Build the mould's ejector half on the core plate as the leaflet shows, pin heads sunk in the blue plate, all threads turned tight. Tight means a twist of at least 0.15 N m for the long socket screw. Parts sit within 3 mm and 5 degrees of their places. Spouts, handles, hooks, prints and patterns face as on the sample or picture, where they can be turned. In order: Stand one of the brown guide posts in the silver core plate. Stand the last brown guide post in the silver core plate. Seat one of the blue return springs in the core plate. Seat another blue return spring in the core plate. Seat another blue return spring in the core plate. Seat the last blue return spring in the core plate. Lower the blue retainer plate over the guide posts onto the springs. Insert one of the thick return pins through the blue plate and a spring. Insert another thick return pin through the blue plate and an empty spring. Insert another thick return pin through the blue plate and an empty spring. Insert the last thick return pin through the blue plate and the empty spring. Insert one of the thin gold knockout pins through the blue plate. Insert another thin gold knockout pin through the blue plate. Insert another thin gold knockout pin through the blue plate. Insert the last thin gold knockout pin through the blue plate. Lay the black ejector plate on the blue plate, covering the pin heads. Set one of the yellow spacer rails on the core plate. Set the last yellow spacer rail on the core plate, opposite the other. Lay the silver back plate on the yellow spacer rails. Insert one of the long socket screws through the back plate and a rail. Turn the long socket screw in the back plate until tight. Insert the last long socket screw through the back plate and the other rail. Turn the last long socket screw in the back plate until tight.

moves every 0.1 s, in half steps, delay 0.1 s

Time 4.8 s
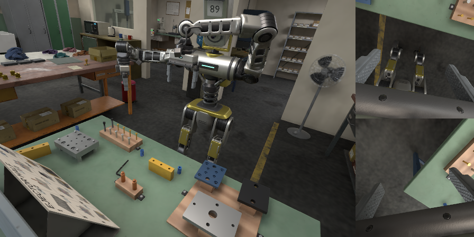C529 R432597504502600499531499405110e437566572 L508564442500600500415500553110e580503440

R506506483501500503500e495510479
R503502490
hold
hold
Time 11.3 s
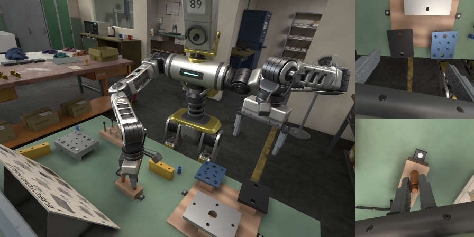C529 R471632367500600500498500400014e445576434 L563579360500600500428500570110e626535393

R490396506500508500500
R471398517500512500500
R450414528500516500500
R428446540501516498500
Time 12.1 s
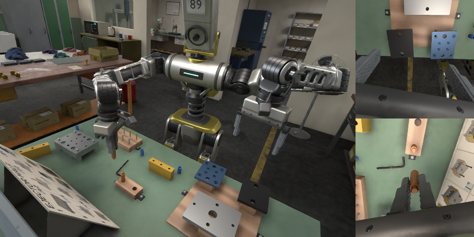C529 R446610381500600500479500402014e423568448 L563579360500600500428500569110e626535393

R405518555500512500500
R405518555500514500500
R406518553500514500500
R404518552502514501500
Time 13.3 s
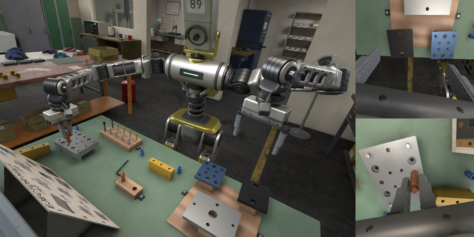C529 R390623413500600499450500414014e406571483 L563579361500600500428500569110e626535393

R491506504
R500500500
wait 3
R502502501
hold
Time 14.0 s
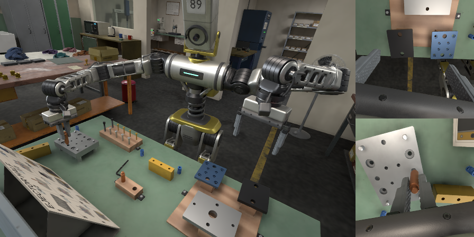C529 R389624413500600499450499413014e406571484 L563579360500600500428500569110e626535393

R502502501
R502502501
R500510500
R500518500
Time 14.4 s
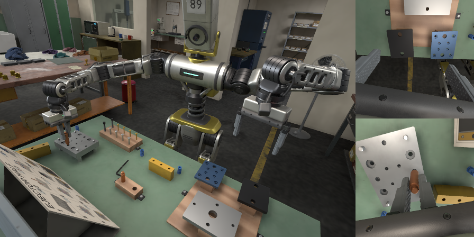C529 R389625413500600499450499413014e406571484 L563579360500600500428500570110e626535393

R500522500
R501524503
R501526503
hold
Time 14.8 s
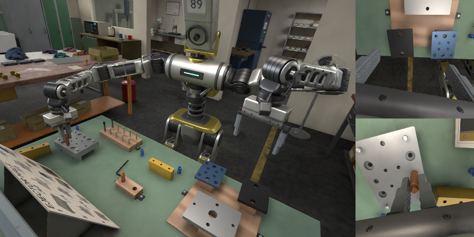C529 R389628414500600499450499413014e407572484 L563579361500600500428500570110e626535393

hold
R500508500
R500502500
R500500500
R500500500501500498511
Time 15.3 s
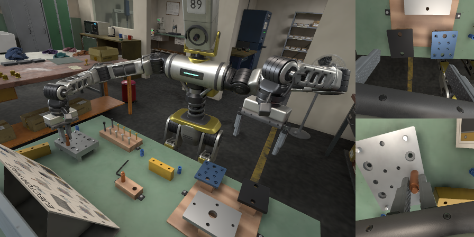C529 R389628413500600499450499413014e407572484 L563579361500600500428500569110e626536393

hold
R500500500500500500500
hold
R500496500
R500472500
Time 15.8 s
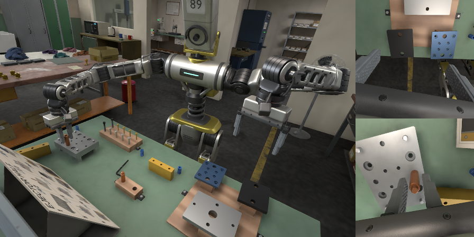C529 R389628414500600500450500413025e407572484 L563579361500600500428500569110e626535393

R501442498
R504414497
R512402495
R531410482
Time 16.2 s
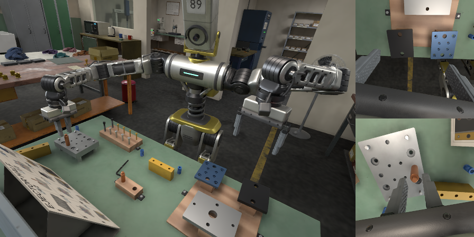C529 R390614413500600499450500413025e406567483 L563579361500600500428500569110e626535393

R557430468502500501506
R578468457
R589502453
R592526450501502498500
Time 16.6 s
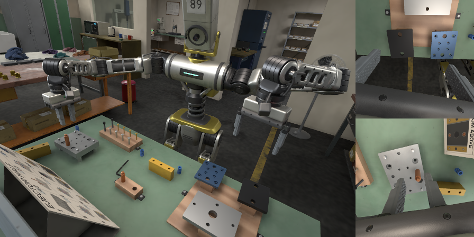C529 R403603406500600500450500413031e408565475 L563579361500600500428500569110e626535393

R591534450
R591536450
R591536450
R591534450
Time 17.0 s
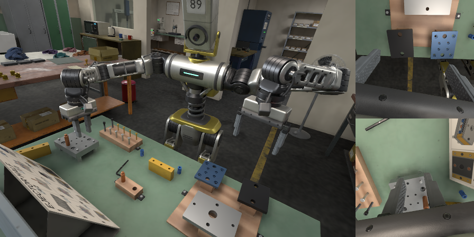C529 R422609395500600500449501414031e413569464 L563579361500600500428500570110e626535393

R590534451
R588536450
R588536450498502499500
R588536450
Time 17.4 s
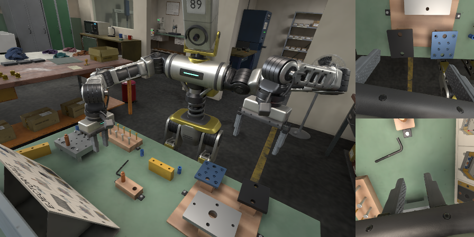C529 R441617385500600500449501414031e422573452 L563579361500600500428500570110e626535393

R582538454
R565538464500500500500
R546536476
R523522489
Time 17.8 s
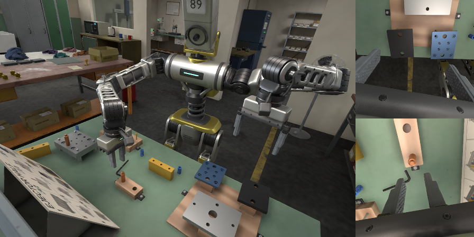C529 R457625376500600500448500414031e432576443 L563579360500600500428500569110e626535393

R506508496
hold
hold
R500514500
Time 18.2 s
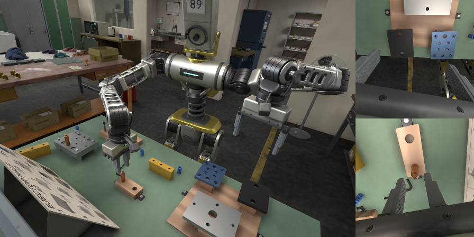C529 R459627375500600500448500414031e432576442 L563579361500600500428500570110e626535393

R498530499
R498538499
R500538500
R500538500
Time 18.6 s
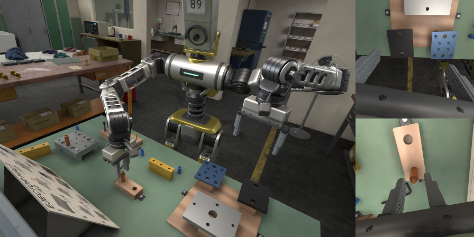C529 R459634375501600500448500414031e433579443 L563579360500600500428500569110e626535393

R500534500
R500522500
hold
hold
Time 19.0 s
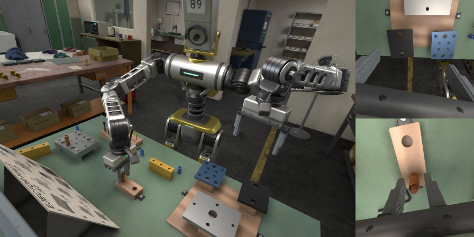C529 R459639375500600500448500414031e434581443 L563579360500600500428500569110e626535393

R500498500500500500468
hold
hold
hold
R500494500
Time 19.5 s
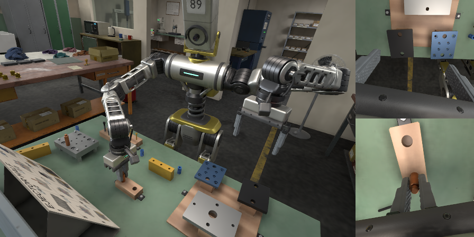C529 R459639375500600500448500414014e434581443 L563579360500600500428500569110e626535393

R500470500
R498442499
R497414501500502500500
R491402509500504500500e484464501
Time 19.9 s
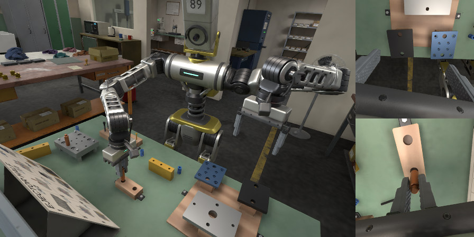C529 R458628375500600500448500415014e432576442 L563579360500600500428500569110e626535393

R477404524500504500500
R457420541500504500500
R437450558502504501500
R427482568502506501500e436480569
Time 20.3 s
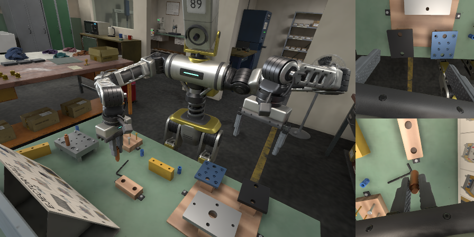C529 R450611383500600499445500416014e424570449 L563579360500600500428500570110e626535393

R423504573
R422512575501504498500
R422518575501504498500
R423518573500504500500
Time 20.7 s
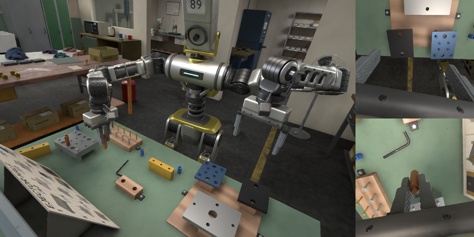C529 R433613399501600500443500418014e412570467 L563579360500600500428500570110e626536393

R423518573502506501500
R423518573502506501500
R423518573500506500500
R423518573500506500500
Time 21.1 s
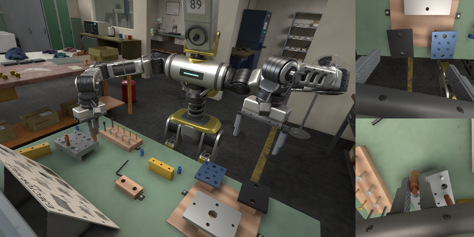C529 R417617414500600500439500421014e406570485 L563579360500600500428500569110e626536393

R423520573500506500500
R427522568500506500500
R442526553
R459528537502502501500
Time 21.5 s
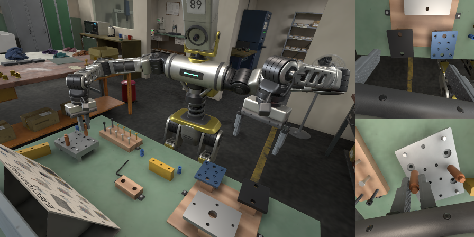C529 R402622428501600499436500423014e405568501 L563579361500600500428500570110e626536393

R478518520
hold
R500500500
hold
hold
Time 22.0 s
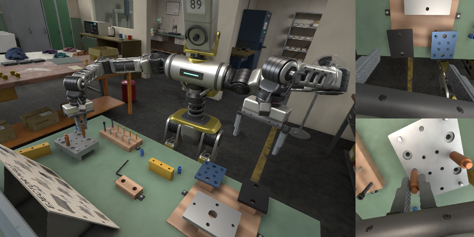C529 R399624431500600500436500423014e405568503 L563579361500600500428500569110e626536393

R502508501
R503516499
R501520498
R500520500
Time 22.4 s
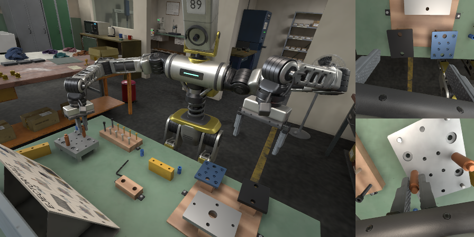C529 R399626431500600500436500423014e405569502 L563579361500600500428500570110e626536393

R499524502
R501530503
R501530503
hold
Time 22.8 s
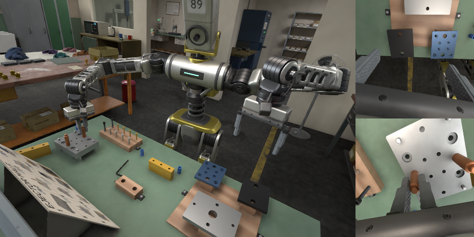C529 R399628431500600500436499423014e405569503 L563579361500600500428500570110e626536393

R501522503501500498500
hold
R501520503
R500512500
R500502500
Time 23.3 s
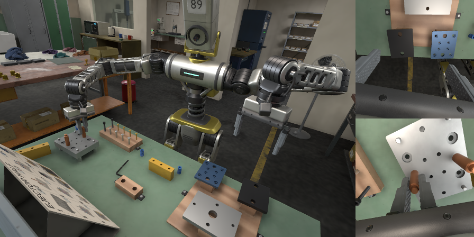C529 R399628431500600500436500423014e405569503 L563579361500600500428500569110e626536393

R500500500
R500500500500500500511
hold
hold
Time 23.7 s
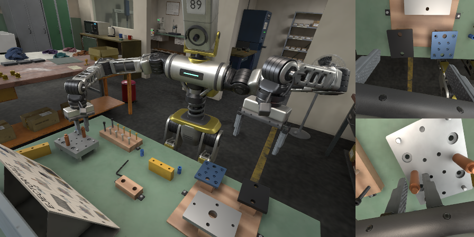C529 R399628431500600500436500423025e405569503 L563579361500600500428500569110e626536393

hold
R500496500
R500470500
R500440500
R498414504
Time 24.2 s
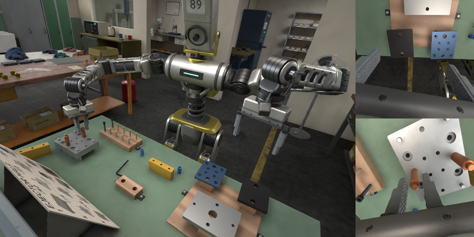C529 R399622431500600500436500423025e405568503 L563579360500600500428500570110e626536393

R493406510
R474436534500502500500
R456480556500502500506
R447528569
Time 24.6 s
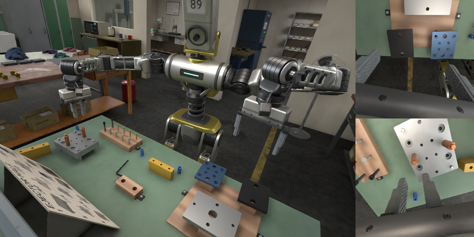C529 R394609437500600500435500424032e405563508 L563579360500600500428500570110e626536393

R445556569500502500500
R446570567
R448572568
R449572566500502500500
